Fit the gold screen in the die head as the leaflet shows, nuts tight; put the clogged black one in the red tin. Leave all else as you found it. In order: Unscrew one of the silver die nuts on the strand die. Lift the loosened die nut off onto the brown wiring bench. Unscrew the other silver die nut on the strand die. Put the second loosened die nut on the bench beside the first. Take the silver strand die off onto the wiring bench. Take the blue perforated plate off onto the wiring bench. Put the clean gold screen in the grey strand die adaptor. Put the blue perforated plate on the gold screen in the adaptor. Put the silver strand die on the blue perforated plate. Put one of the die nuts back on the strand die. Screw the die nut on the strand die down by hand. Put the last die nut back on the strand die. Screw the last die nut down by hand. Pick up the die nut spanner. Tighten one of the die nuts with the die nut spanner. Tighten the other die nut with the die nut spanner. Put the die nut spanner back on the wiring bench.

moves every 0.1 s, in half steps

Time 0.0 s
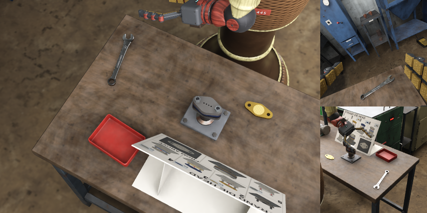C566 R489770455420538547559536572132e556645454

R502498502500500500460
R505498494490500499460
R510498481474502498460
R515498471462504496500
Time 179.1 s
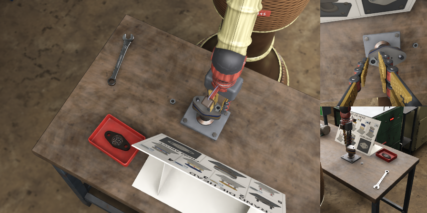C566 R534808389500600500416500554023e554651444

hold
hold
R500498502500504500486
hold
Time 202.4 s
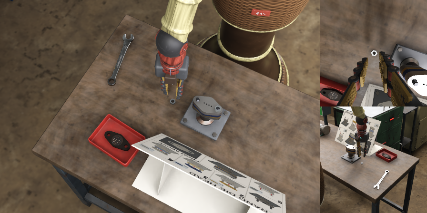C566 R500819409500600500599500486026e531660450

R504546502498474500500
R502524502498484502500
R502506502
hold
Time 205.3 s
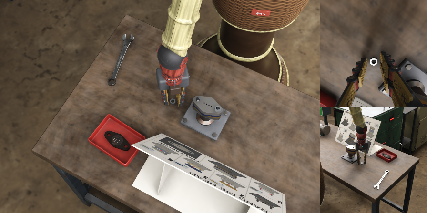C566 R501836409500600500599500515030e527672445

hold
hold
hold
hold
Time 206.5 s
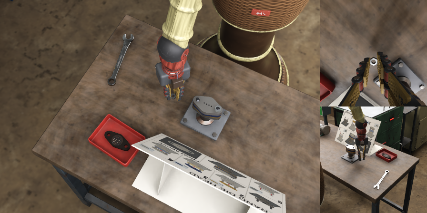C566 R501824409500600500594500535016e530663449

R502438500500460500500
R502438500500460500500
R502438500502460500500
R504442500502462500500
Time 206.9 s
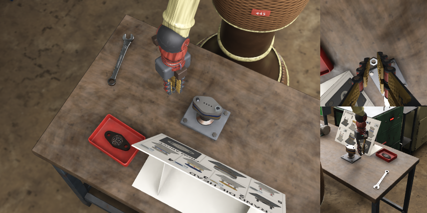C566 R501814409500600499582500557016e534654453

R508448497500462500500
R517454492500460500500
R525464488500460498500
R534474481500460500500
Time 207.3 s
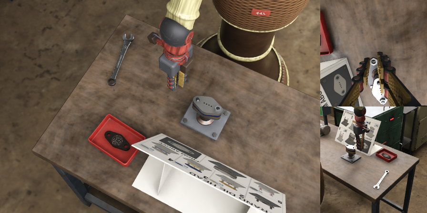C566 R503803407500600500561500579016e538648455

R540486478500462500500
R547492472500462500500
R551496471500460498500
R553496471500460498500
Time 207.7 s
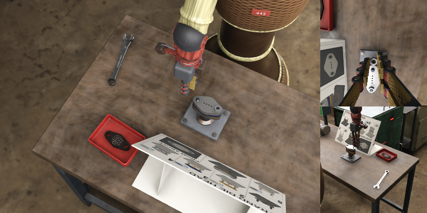C566 R511802402500600500540500592016e543647453

R544502476500462500500
R532512483498464500500
R519518492498474500500
hold
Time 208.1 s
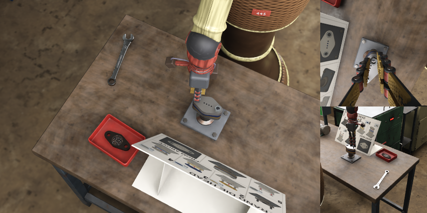C566 R519805397500600500513500599016e546648449

R502500502500496500500
hold
R502496502500500500500
R502498500
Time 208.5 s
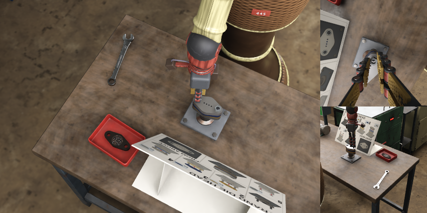C566 R519805397500600500512500599016e546649449

R502502500
R502506502
R502506502
R500506502
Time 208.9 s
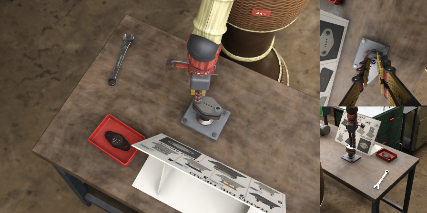C566 R519806397500600500512500599016e546650449

R502502502500502500500
R502500500500504500500
R502500500500508500500
R502500502500520500500
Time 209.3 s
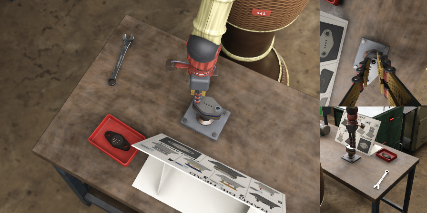C566 R519807397500600500514500599016e546650448

R502500502500554500500
R502500502500590500500
R502500502500610500500
R502500502500616500500
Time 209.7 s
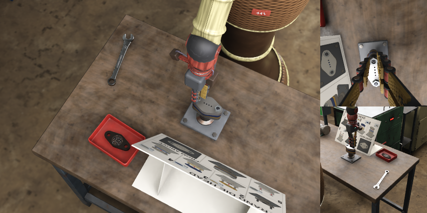C566 R519807397500600500562500578016e546650448

R502500502500616502500
R502500502500616502500
R502500500500616500500
R502500500500616500500
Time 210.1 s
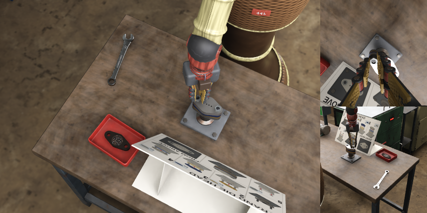C566 R519807398500600500600500510016e546650448

R502500500500616500500
R502500500498616500500
R502500500498618500500
R502500500500618500500
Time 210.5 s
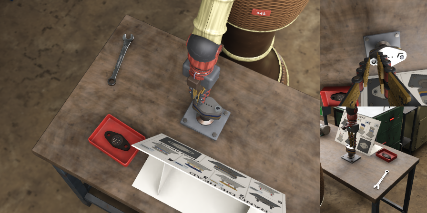C566 R520807397500600500576500435016e546650448

R502500500500616500500
R502500500500616500500
R502500500500616502500
R502500500500616502500
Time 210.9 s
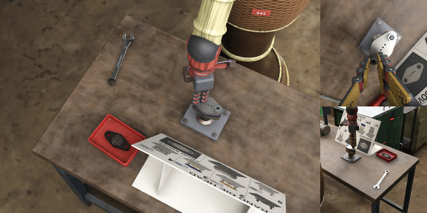C566 R520807397500600500505500400016e546650448

R502498500500616500500
R500498500498616500500
R500496502498616500500
R500496502500616502500
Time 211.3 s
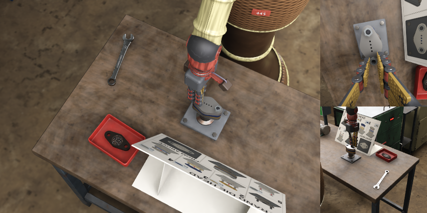C566 R520807397500600500432500427016e546650448

R500494502500616502500
R500494502500614502500
R500494502500614500500
R500492502500608500500
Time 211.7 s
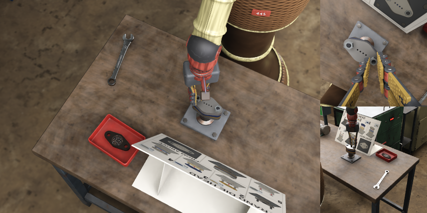C566 R519807397500600500400500499016e546650448

R502492502500570500500
R502492502500528502500
hold
hold
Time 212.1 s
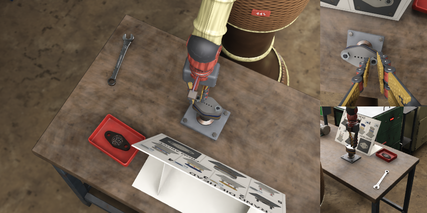C566 R519807397500600500404500530016e546650448

R502492502500500500500
R502492502500500500510
R502492502500500500508
hold
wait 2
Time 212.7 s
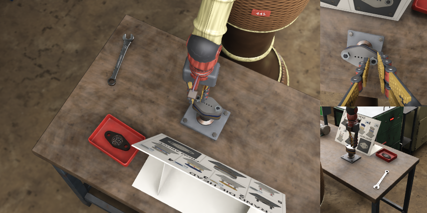C566 R519806397500600500404500530021e546649449

hold
R502500500500478500500
R500500500500436500500
R502498502500402500500
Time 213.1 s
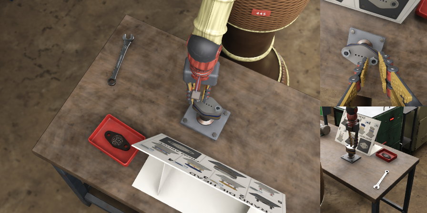C566 R519807397500600500401500511024e546650448

R502496504500390500500
R502496504500388500500
R502498502500388500500
R502498502500388500500
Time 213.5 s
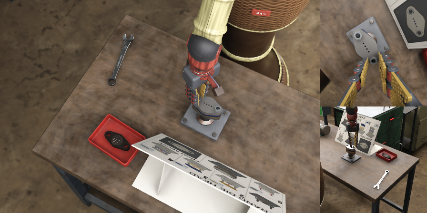C566 R519807397500600500421500438024e546650448

R502498500500388498500
R500496502500388498500
R500496502500388500500
R502496502500388500500
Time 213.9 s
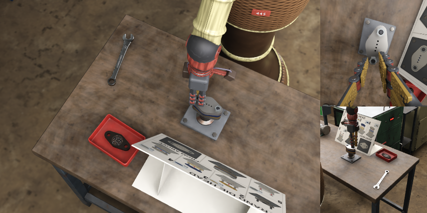C566 R519807397500600500478500402024e546650448

R502498502500388500500
R502498502500388500500
R502498502498388500500
R502496502500388500500
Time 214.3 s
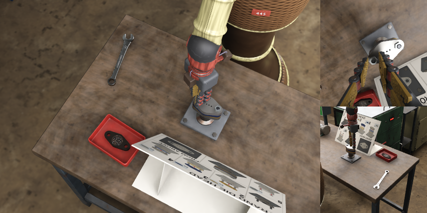C566 R520807397500600500562500421024e546650448

R500496502500388500500
R500498502500388500500
R502498502500388500500
R502498502500388500500
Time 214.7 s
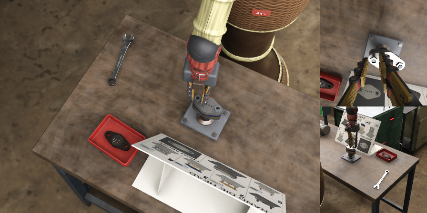C566 R519807397500600500599500488024e546650448

R502496502500388500500
R502496502500390500500
R502496502500388500500
R502498502500388500500
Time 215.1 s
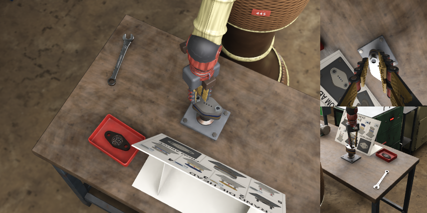C566 R519807397500600500585500553024e546650448

R502498502500388500500
R502498502498388500500
R502496502498388500500
R500496502500388500500
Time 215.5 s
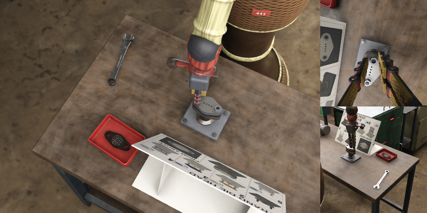C566 R520807397500600500512500599024e546650448

R500496500500388500500
R502498500500388500500
R502498502500388500500
R502498504500412500500
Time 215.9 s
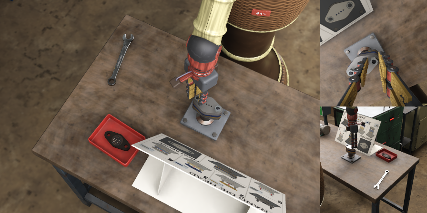C566 R519807397500600500438500579024e546650448

R502496502500454500500
R502496502
hold
hold
R502498502500502500486
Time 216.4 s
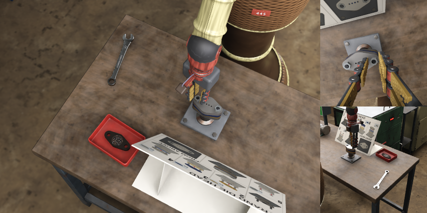C566 R519807397500600500424500565024e546650448

R502498502500504500500
R502496502500506500500
R500496502500512500500
R500496502500550500500
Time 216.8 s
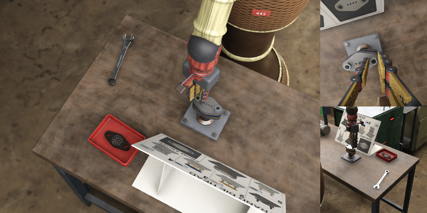C566 R520807397500600500427500568018e546650448

R500498502500590500500
R500498502500614500500
R500498504500618500500
R502498504500620502493
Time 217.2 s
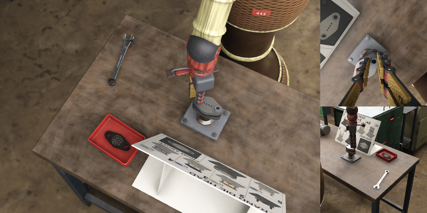C566 R519807397501600500489500599016e546650448

R502498504500620502500
R502498504500618500500
R502498502500618498500
R502498502500620498500
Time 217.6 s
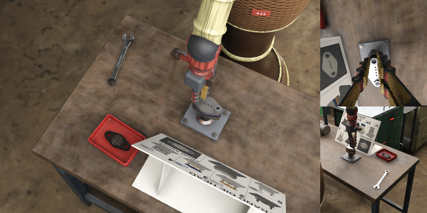C566 R519807397500600499566500575016e546650448

R502498502502620500500
R502498502502620500500
R504498502500620500500
R504498502498620500500
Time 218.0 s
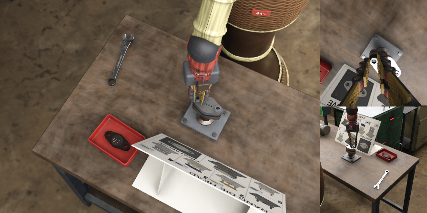C566 R519807397500600500600500501016e546650448

R504498502498618500500
R502498500500618500500
R502498500500620500500
R502496500500620500500
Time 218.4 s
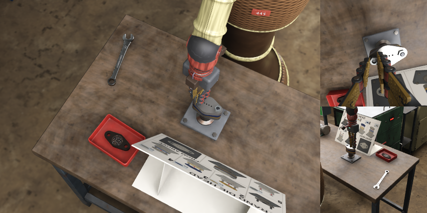C566 R519807397500600501575501434016e546650448

R502496500498620500500
R502496500498620500500
R502496500498620500500
R502496500500618500500
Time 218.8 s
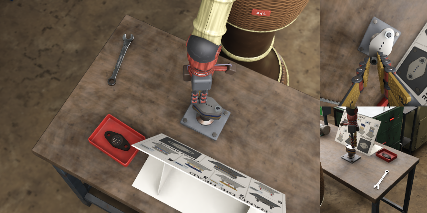C566 R519807398500600500491500400016e546650448

R502496500500618502500
R500496500500620502500
R500496500498620502500
R500498500498620500500
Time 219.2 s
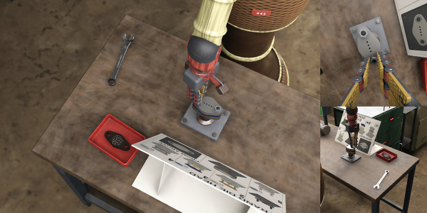C566 R520807397500600501420500440016e546650448

R500498500500618500500
R500498500500618500500
R500496500500612502500
R500496502500574502500
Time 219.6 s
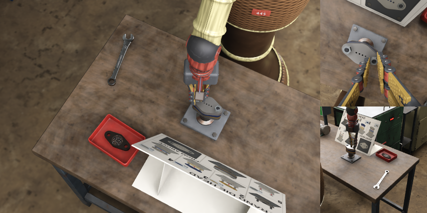C566 R520807397501600500401501517016e546650448

hold
hold
R500496502500500500500
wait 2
R500496502500498502510
